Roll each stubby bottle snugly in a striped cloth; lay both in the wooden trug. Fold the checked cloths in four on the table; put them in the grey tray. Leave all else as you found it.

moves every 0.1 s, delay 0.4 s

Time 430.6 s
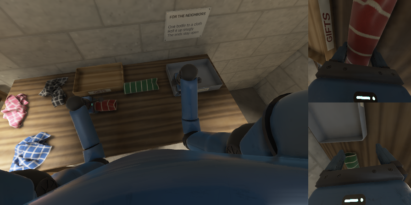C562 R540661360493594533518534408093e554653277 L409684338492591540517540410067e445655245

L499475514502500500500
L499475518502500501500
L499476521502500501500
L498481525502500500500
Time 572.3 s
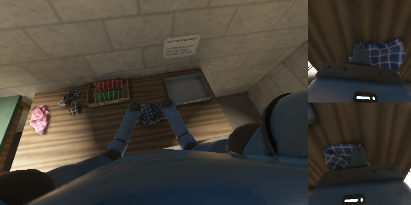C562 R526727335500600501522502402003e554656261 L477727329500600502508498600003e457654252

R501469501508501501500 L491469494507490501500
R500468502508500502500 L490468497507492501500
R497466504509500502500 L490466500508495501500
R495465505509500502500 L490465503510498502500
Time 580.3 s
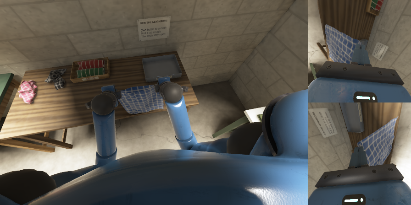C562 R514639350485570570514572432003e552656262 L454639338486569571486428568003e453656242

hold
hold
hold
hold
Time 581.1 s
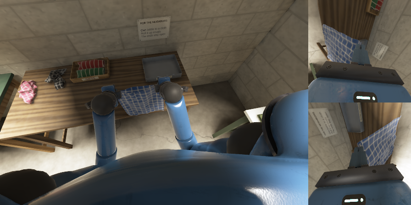C562 R514639350485570570514572432003e552656262 L454639338486569571486428568003e453656242

hold
hold
hold
hold
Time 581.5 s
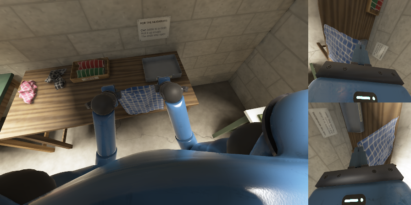C562 R514639350485570570514572432003e552656262 L454639338486569571486428568003e453656242

hold
hold
hold
hold
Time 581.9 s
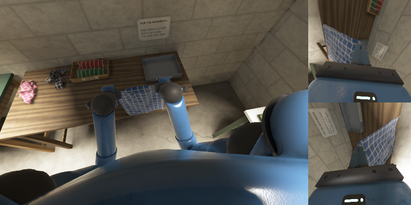C562 R514639350485570570514572432003e552656262 L454639338486569571486428568003e453656242

hold
hold
hold
hold
hold
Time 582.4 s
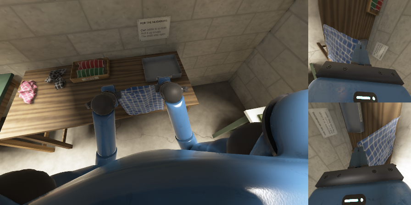C562 R514639350485570570514572432003e552656262 L454639338486569571486428568003e453656242

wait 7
R500501498499500500500 L500501498499500500500
R501502495498500500500 L501502495498500500500
R502503491496500499500 L502503492496500499500
R502505488494500498500 L503505488494500499500
R502507486492500498500 L503506486492500499500
R503509485491500499500 L503509485491500498500
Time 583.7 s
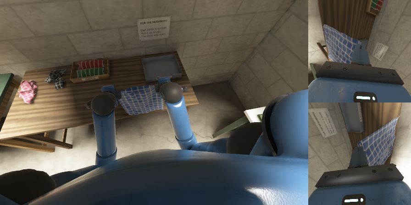C562 R514639349485570570514571431003e552656262 L454639337486570570486429568003e453656242

R503512486492500499500 L503513486492500498500
R502517489494501498500 L502517489494500499500
R501523493496500499500 L501523493495501499500
R500527497497500500500 L501527497
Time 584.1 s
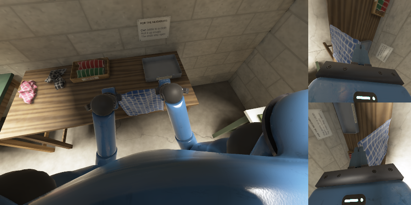C562 R515641345487576564515565425003e552656262 L455641333487576564485435574003e453656242

R500529501498500500500 L500529501498500500500
R499529504 L499529504
R498526510 L498525510
R497522516501500500500 L497522516502500500500
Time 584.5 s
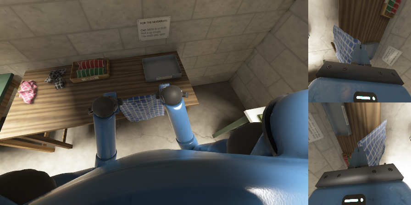C562 R516649340489582556516557420003e554656258 L456649328489582556484443581003e452656238

R496516524502500500500 L495517524503500500500
R494512529503500501500 L494512529503500500500
R494509531504500501500 L494509531503500501500
R494507532504500501500 L494507532504500501500
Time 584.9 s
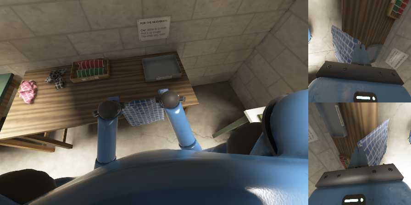C562 R515662342489583554516556419003e557657253 L455662330489583554484445582003e451657232

R494506532504500501500 L494506533504500501500
R494505532504500500500 L494505532504500501500
R494506532504500500500 L494506531504500500500
R494509531504500501500 L494509530504500500500
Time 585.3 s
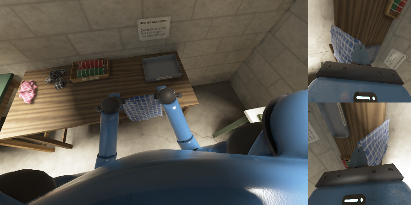C562 R513668354488581558516559421003e555656258 L453668342488581558484441579003e452656237

R494512529503500501500 L494512529503500501500
R495513528503500501500 L494513528503500501500
R495513527 L495513528
R495514527502500500500 L495514527502500500500
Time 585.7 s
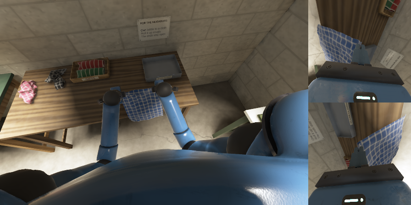C562 R510671369488577562515563424003e551656266 L450671357488577562485437576003e452656246

R495515527503500500500 L495515526503500500500
R495515526 L495515526503500501500
R495515524502500501500 L495515525
R495515523502500501500 L495516523501500500500
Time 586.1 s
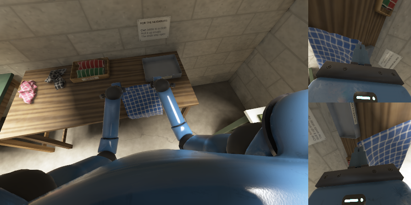C562 R508677382487575565514566427003e548654273 L447677370487575565486434573003e452654254

R496516522 L496516521502500500500
R496516520501500500500 L496516520
R496517519 L496516519
R496517519 L496516519
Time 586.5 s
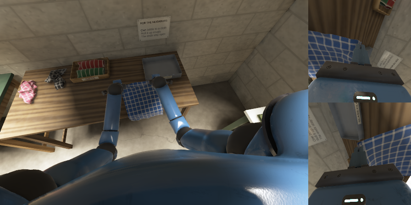C562 R505684393486573567514569429003e545652281 L445684382486572568486431571003e452651262

R497516519501500500500 L496517519
R497516519 L496517519501500500500
R497515516 L497515516
R497512514 L498512513
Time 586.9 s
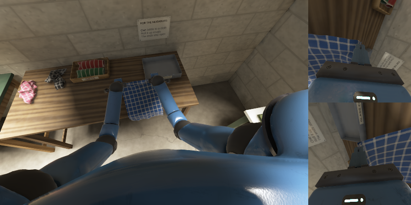C562 R503692403486572568514570430003e542648289 L443692391486571569486430570003e451648271

R498508509 L499508510
R498504505 L499504506
R499502502
R500500500
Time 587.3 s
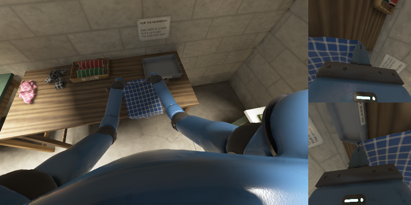C562 R502699411486571569514570430003e539643297 L441699399486571569486429569003e451643280

R501499499501500500500 L500500499
hold
R500500500
hold
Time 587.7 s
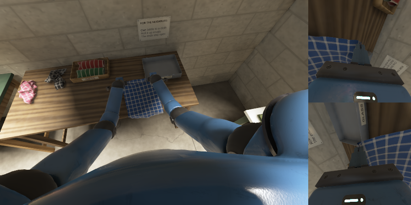C562 R501702414486571569514570430003e538640302 L441702402486571569486429569003e450640284

hold
hold
hold
hold
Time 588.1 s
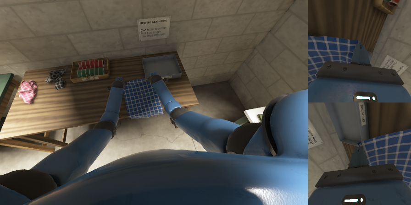C562 R501702414486570570514571431003e538641302 L441702402486571569486429569003e450640284

hold
hold
hold
hold
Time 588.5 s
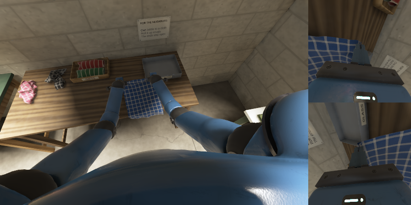C562 R501702414486570570514571431003e538641302 L441702402486571569486429569003e450640284

hold
hold
hold
hold
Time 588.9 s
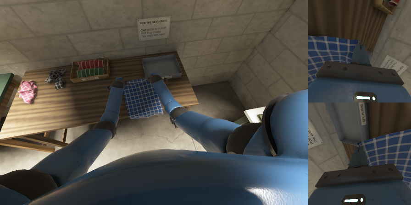C562 R501702414486570570514571431003e538641302 L441702402486571569486429569003e450640284

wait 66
R501499500 L501498501501500500500
R501498501501500500500 L501497503
R502497502502500501500 L502495505502500501500
R504496502503500501500 L503493508503500501500
R505494503503500500500 L504492510503500501500
R506493504503500500500 L504490511504500501500
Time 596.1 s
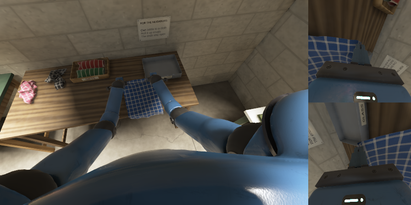C562 R501702415486570570514571431003e538641302 L441702403486570570486429569003e450640284

R505494504503500501500 L503491510504500500500
R504495503503500501500 L502493508503500500500
R502496502503500500500 L502494506
R501498501 L501496503501500500500
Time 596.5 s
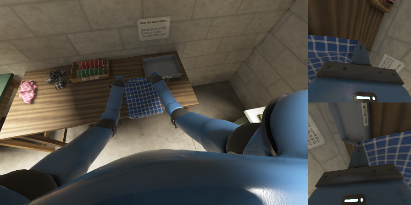C562 R503700416485568572513574434003e539641301 L442699406486568572487427567003e451639286

R501499500
hold
hold
hold
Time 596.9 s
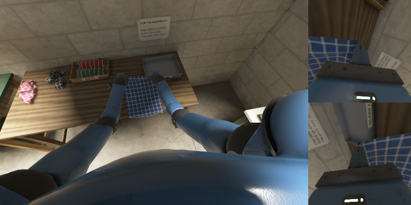C562 R504698417485564575513576437003e540642300 L443696410485565575488424563003e452637288

hold
hold
hold
hold
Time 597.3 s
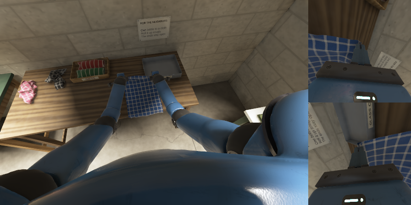C562 R505698417485564575513577437003e540642300 L443696410485564575487423563003e452637288

hold
hold
hold
hold
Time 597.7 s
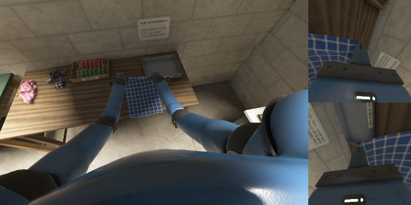C562 R505698417485564575513577437003e540642300 L443696410485564575487423563003e452637288

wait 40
R500501498499500500500 L501501498499500500500
R501503495496500500500 L502503494496500500500
R502507492493500499500 L503507489493500499500
R504509489490500498500 L503510485490500498500
R505511486487500497500 L504512481488500497500
R505511484486500497500 L505513478486500497500
R505508482487500498500 L506511475486500498500
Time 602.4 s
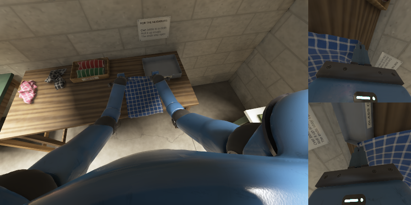C562 R505699416485566573513575435003e540642300 L444696409485566573487425565003e452637288

R505505481487500498500 L506507472487500498500
R506502478488500497500 L506504470488500497500
R506499477488500498500 L507501469488500497500
R506498476489500498500 L507501468489500498500
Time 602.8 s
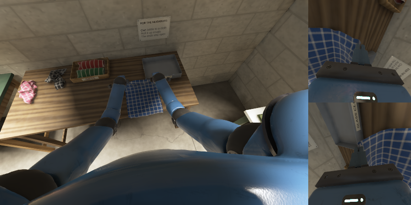C562 R507704410488579560516561423003e540641301 L445702401488579560485438577003e452638287

R506499476489500498500 L506501468489500498500
R506502475489500498500 L506503468489500498500
R507504475489500497500 L507505470489500498500
R507507473489500497500 L506508471489500498500
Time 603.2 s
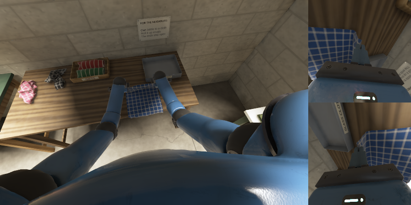C562 R509705401491589544518545413003e541642300 L448704388492589544482455587003e452642282

R507510472489500498500 L506510470489500498500
R507512472490500498500 L506512470489500498500
R507513472490500498500 L506513471490500498500
R507514473490500498500 L506513473491500498500
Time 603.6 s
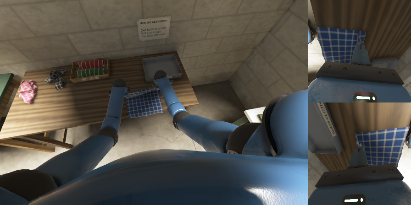C562 R512705390494595529519530406003e542644298 L451705374494595529481470594003e453645277

R506514476491500498500 L505514476491500498500
R505516479492500499500 L504516479492500499500
R504517481493500499500 L504517481494500499500
R504517483494500499500 L504517483494500499500
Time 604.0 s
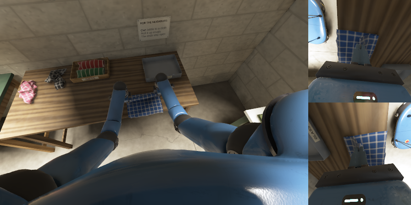C562 R515711377497599514520514403003e543646294 L454711361497599513481486597003e453647273

R504516483495500499500 L503517484494500499500
R503515485496500499500 L503516485495500499500
R503515486496500499500 L503515486496500499500
R503514489497500499500 L502513489
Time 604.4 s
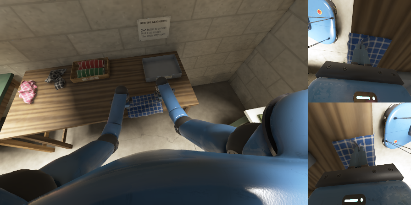C562 R518718368499600501520501402003e544647292 L456718351500600502481498598003e453648270

R502512491 L501511491498500500500
R501510493499500500500 L501510492
R501508494 L501508494
R501505497499500500500 L501505496
